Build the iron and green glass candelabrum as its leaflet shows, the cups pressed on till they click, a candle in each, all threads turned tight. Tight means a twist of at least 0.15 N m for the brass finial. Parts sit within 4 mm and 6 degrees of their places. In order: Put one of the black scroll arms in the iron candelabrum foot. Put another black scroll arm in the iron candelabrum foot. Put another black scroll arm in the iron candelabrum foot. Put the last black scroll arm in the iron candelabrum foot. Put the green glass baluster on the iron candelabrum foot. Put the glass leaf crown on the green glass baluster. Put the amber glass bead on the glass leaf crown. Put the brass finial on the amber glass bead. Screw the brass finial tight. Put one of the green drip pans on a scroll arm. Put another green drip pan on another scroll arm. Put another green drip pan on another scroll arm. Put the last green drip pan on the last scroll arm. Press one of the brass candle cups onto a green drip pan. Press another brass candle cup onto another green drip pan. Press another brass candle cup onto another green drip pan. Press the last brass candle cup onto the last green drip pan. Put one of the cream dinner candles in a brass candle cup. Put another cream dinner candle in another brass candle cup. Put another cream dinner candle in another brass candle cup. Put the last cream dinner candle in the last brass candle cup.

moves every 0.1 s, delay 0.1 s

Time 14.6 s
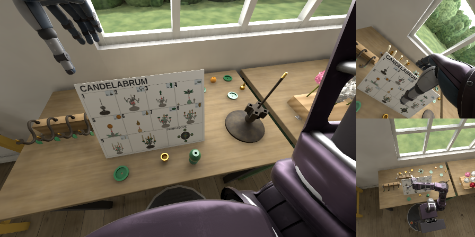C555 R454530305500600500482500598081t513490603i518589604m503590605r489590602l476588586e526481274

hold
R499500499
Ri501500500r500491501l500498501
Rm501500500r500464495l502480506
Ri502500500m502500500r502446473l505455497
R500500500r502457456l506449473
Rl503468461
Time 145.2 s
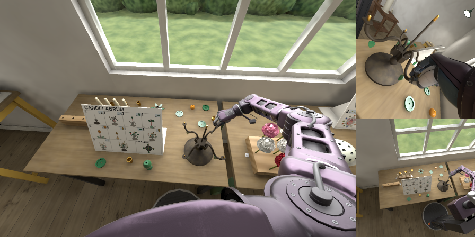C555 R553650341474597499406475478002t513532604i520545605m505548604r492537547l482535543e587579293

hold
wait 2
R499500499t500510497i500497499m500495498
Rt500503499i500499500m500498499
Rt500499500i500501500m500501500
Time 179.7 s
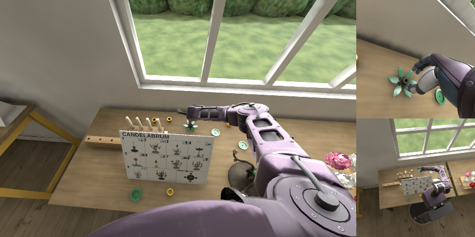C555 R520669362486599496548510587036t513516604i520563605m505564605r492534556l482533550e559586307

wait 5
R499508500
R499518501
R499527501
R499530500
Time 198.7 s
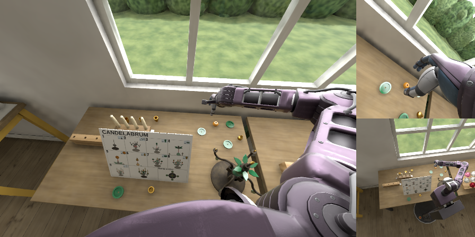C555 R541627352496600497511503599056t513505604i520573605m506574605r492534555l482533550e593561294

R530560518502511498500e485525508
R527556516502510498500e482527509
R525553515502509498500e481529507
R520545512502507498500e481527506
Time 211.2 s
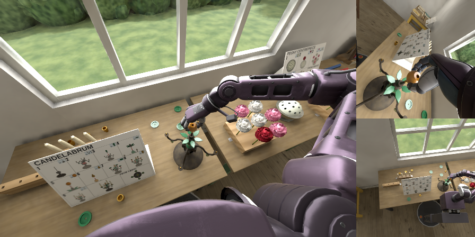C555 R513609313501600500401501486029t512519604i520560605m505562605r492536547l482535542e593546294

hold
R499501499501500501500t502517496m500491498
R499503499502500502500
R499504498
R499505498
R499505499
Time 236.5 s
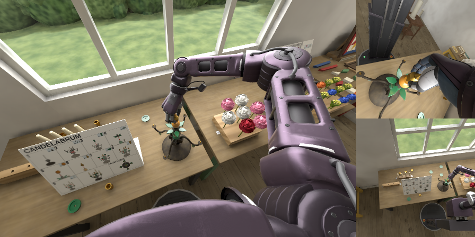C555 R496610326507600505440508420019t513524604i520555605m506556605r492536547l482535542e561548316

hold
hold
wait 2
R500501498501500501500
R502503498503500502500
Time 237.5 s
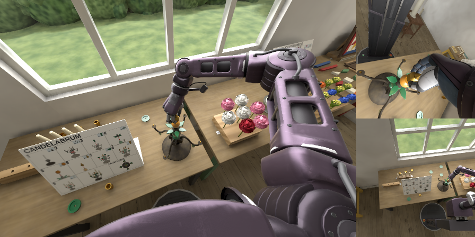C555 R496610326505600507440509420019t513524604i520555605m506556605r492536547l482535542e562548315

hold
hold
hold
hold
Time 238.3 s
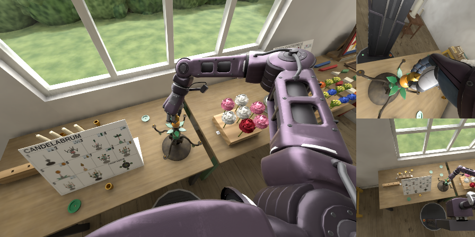C555 R496610326505600507440508420019t513524604i520555605m506556605r492536547l482535542e563548315

hold
hold
hold
R498501499
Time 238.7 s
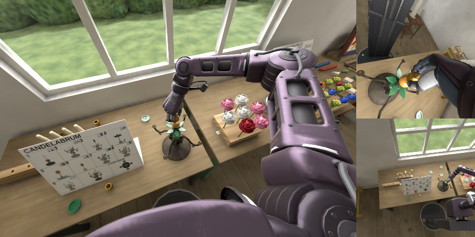C555 R496609326505600507440508420019t514524604i520556605m505556605r492536547l482535542e563548315

R497503500t500518494i499490497
R497504500
R498505499
R499505498501500501500
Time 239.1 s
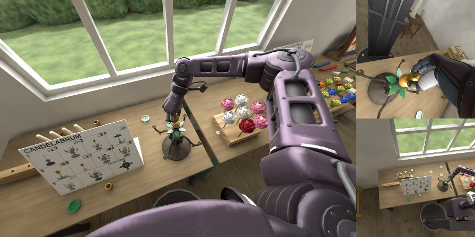C555 R496610326505600507440508420019t514524604i520555605m505556605r492536547l482535542e562548315

R500505498
R499504498
R499504499
R499504499
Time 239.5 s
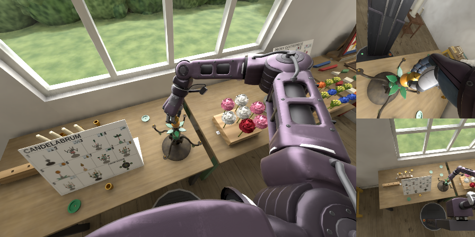C555 R496612326504600508440508420019t514524604i520555605m505556605r492536547l482535542e562549315

R499504498
R499499498
Rt500519493i499493498m500492497
R499499499
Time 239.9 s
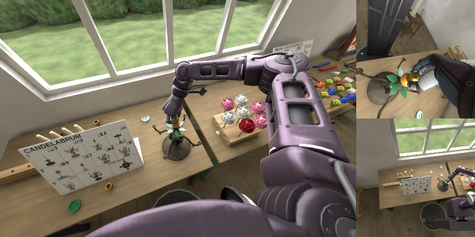C555 R496613326504600508440508420019t514523604i520554605m505555604r492536547l482535542e562550315

hold
hold
hold
R499499498500503500500
R498499498500506500500
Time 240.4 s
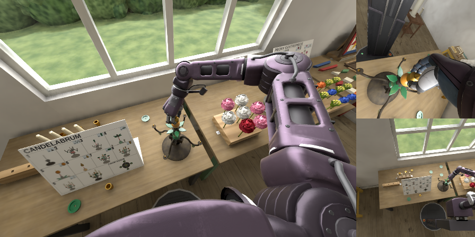C555 R496613326504600507440508421019t513523604i520555605m505556605r492536547l482535542e562550315

R498499498500509500500
R498500498500513500500
R498500498500529499500
R498500499501545499500e524486489
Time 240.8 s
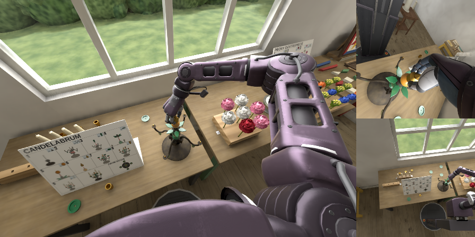C555 R496613326505600506429508430019t513523604i521554605m505556605r492536547l482535542e564550314

R498499499501553500500
R499499499501553500500
R499500500500550500500
R499500499500546500500e509486494
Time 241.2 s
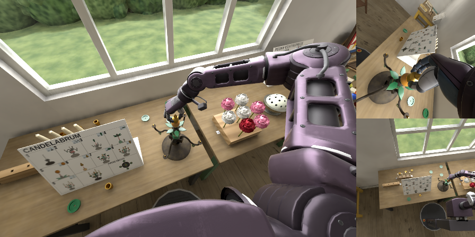C555 R496612326509600502401509490019t512524604i521554605m505556605r492536547l482535542e572543311

R499500499500546500500e509503496
R499500499500549500500
R499500500501552500500
R499499500501552500500
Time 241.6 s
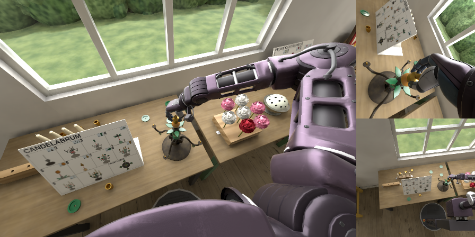C555 R496613326509600497409509541019t511524604i521555605m505557605r492536547l482535542e575542309

R500499500501552500500
R500500500500554499500t504518494i498492497m500489496e471503514
R500500500501545499500e467491514
R500499500501527499500
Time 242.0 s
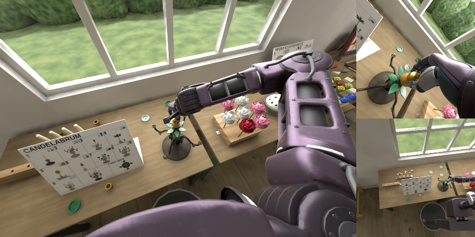C555 R496612326504600492463509593019t513524604i520555604m505557605r492536547l482535542e569547312

hold
hold
hold
R500500499499498500500t500514496i499493499m500493498e500495499
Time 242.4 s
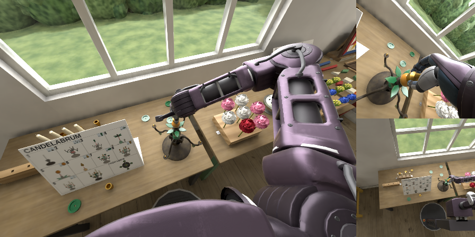C555 R496613326503600492478508597019t514524604i520555604m505556605r492536547l482535542e564545315

R500500499499495500500t500505499i500498500m500498500e500490499
R500499499499493499500t500499500i500501500m500501500
R500500499499489499500t500497500i500503500m500503500
R499501499498477499500t499496500i500504500m500504500
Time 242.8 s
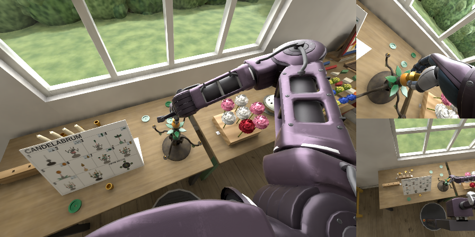C555 R496614326504600492472509595022t515522604i521557605m505557605r492536547l482535542e564543314

R499500499498464499500m500503500
R499499499497455499500t499497500i500501500r500500501l500500501
R498499498497452499500t499498500i499500500r500499504l500499503e510483492
R498499498497452498500i499500500r500499503l500499502
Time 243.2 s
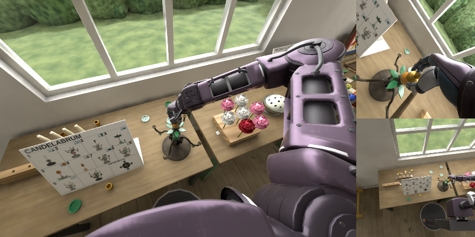C555 R496614326510599492432513572030t514518604i521560605m505561605r492536548l482535543e569542312

R497499499498452498500
R497498500499453498500r500500502l500500501e496496501
R498499499499453498500i500501500m500501500r500498503e501517503
R499500498499451497500l501498503
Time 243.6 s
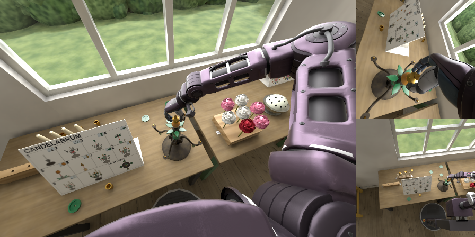C555 R496613326516599498403517518030t513518604i520560605m505561605r492535551l482534545e569535311

R500500497500446496500r500499503l501498503
R499500496501443497500
R498500496501441497500t499499500
R499500497502441497500r500500501l500500501e473504510
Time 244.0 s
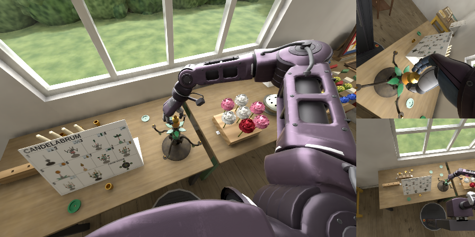C555 R496613326518598511415521451031t513518604i520561605m505562605r492533554l482532548e566543313

R500500497502442497500l500500501
R501499498503442498500e470487507
R501500497503441498500l500500501e467478505
R501499499503453499500e474476502
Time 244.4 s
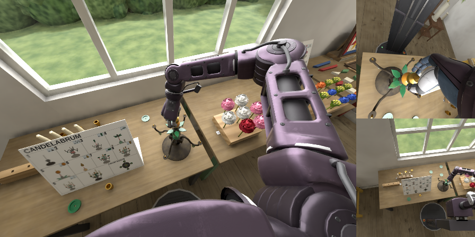C555 R496613325509597523465524410032t513517604i520561605m505562605r492533555l482532549e556544317

R500499498502474499500
hold
hold
R500500499500500500500
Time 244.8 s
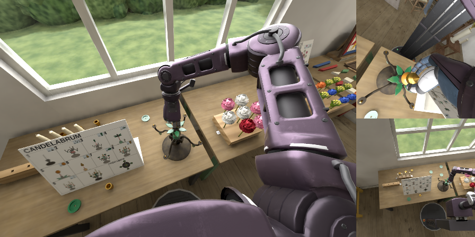C555 R496613326499596527505527404032t513517604i520561605m505562605r492533555l482532550e549538318

hold
hold
R498499499500503500500t500505500i500496500m500495500
R499499499500506500500
R499500499500509500500i500496500
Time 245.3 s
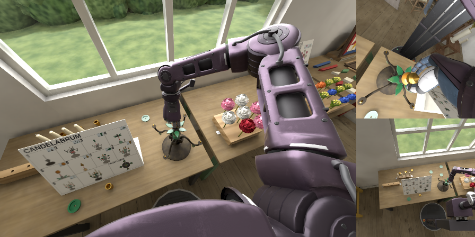C555 R496613326499596527505527404032t513517604i520561605m505562605r492533555l482532550e549538318

R499500498500513500500t500498500i500496500m500495500
R498500498501530500500t500501500i500501500m500499500e509497498
R497500499501549500500t501510498i500498500m500497499r500501499l500501499
R497500501501561500500t502519495i499495498m500494497r500500498l501501498e518489494
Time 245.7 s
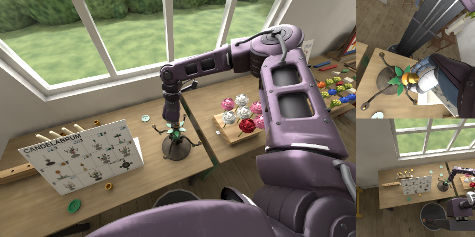C555 R496613325503596527491527404026t512518605i520556605m505557605r492533555l482532550e551538317

R497499501500564500500t503521494i499492498m500492497r500500497
R497499500500564500500i499492498m500491497l501500498e518489493
R498499500501564500500i499491498r500500498l500500498e518492493
R498499501501562500500r500500498l500500498
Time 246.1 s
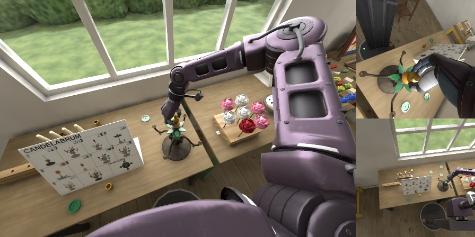C555 R496613326522596517427528438022t511522604i520556605m505557605r492534553l483533548e557534315

R499499501501561500500r500500498l500500498
R499499501501557500500e496476494
R500499500501555500500t504518494r500500498l500500498e504496497
R500500500500555500500e515521501
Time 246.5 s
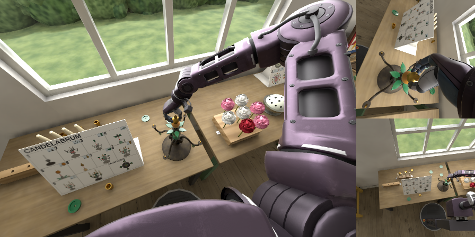C555 R495613326528596496405528511022t512522604i520556605m505557605r492533551l482533545e559527313

R501499500501560500500e511528504
R502499500501563499500m499491496r500501499l500501499
R501499500501565499500
R501499499501565499500e480499506
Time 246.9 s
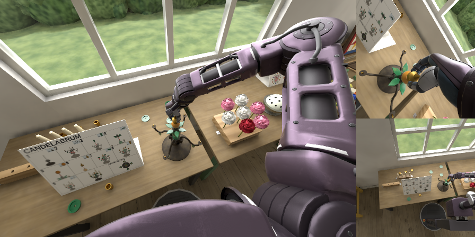C555 R496613326515596476446528579022t513523604i520557605m505557605r492534549l482533544e562534313

R502499499501564499500i498490497r499501499l500501499e472493506
R502499499501564499500e466483504
R502499498500565499500t502515496i498491497m500493497e462479502
R502499498500564499500t502516495m500492497r500501499e461477499
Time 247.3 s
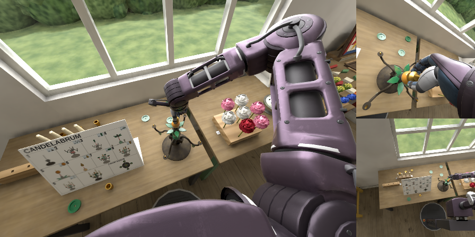C555 R496613326496596472514528595021t513523604i520557605m504556605r492535548l482535543e553532316

R502499497500564499500t502518494i498490497e464480498
R501498497501553499500e472485497
R501498498501532499500r500501500
hold
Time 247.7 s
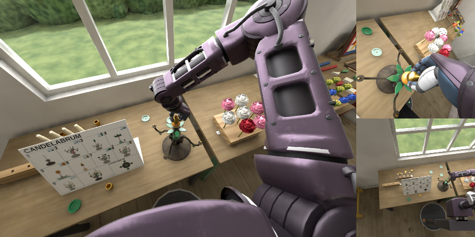C555 R496613326477596484580528552021t513522604i520556605m504556604r492536547l482535542e540525315

Rt501512497i499493498m501495498
Rt501514496m501494498
Rt501512497m500495498
R500499499500497500500t500505499i500498499m500498499
R500499499500495500500t500499500i500501500m499501500
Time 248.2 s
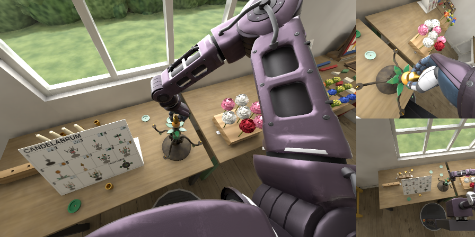C555 R496613326475596489589527537022t513522604i519556605m505556605r492536547l482535542e539524315

R500499499500493500500t500498500i500503500m500503500
R500499499500489500500t500497499i500504500m500504500
R499499500500472501500m500503500e507495498
R498499500499452501500t500499500i500501500
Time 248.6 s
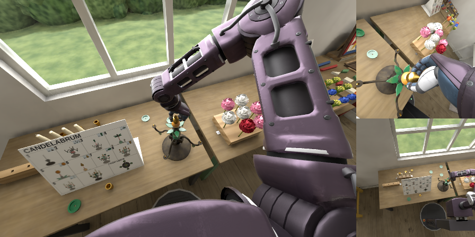C555 R496613326476596487585527545028t513519604i520559605m504558605r492536547l482535542e539524315

R497499500499439500500i500499500e524502499
R497500499500435500500t500499500e535516501
R497500499500436500500i500500501m500501500r500500503l500499501e541524501
R497500499500436500500i500501500m501501500r500498505l500498504
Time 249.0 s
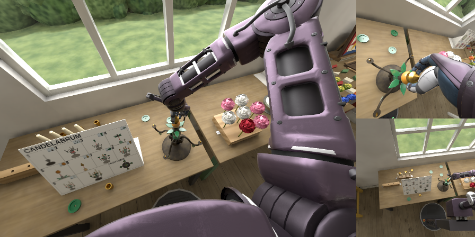C555 R496613326490596474535528589030t513517604i520560605m504560605r492536547l482535542e547525315

R496500499500436500500i500501500r500499503l500499503e534517497
R496500498499436500500t500500501e528514496
R497500497499436500500m500501501r500500502l500500501e521509496
R498500497499435501500l500500501
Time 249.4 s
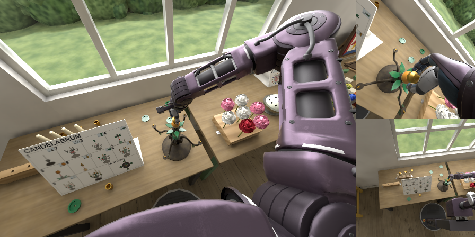C555 R496613326514596475456528585032t513517604i520561605m505561605r492535551l482534546e560532314

R498499497500436501500l500500501
R497499497500437501500r500500502l500500501e508514500
R498499497500437500500l501500501
R499500497499436500500l501500501
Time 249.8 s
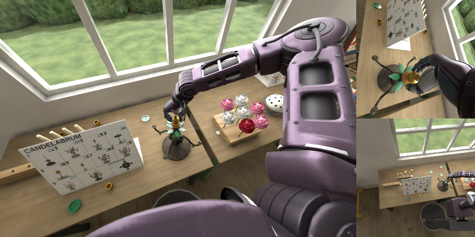C555 R495613326527596493407528524032t513517605i520561605m505562606r492535553l481533547e563535313

R500500497499435500500r500499501l500500501
R500500496499434500500l500500501
R501500496500435501500l500500501e482510507
R501499497500435501500r500500501l500500501e477501507
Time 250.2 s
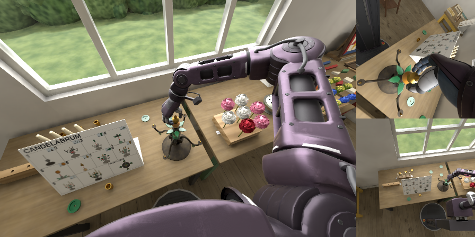C555 R496613326524596515420528447032t513517605i520561605m505562606r492534555l482533548e561543315

R501499498500436500500l500500501e473490506
R501499498500435500500e466479505
R501500499500434500500e464470502
R502499500500435500500e467473500
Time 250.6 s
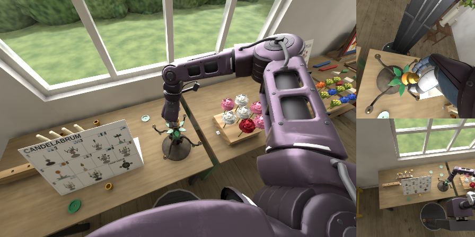C555 R496613325503596527488527405032t513517605i520561605m505562606r492534556l482533549e552541318

R502499500500435499500l501500501e470477498
R502499500500436499500e478482497
R501499500500455500500
R500500499499477500500
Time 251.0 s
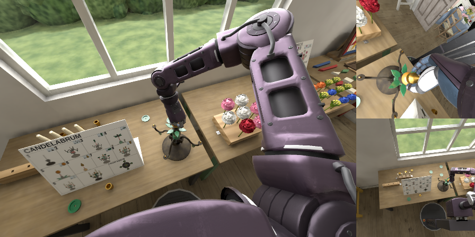C555 R496613326482596521564527428032t513517605i520561605m505562606r492534556l482533550e541531317

hold
R499500499
hold
R499499498501502500500t500506500i500496501m500494500
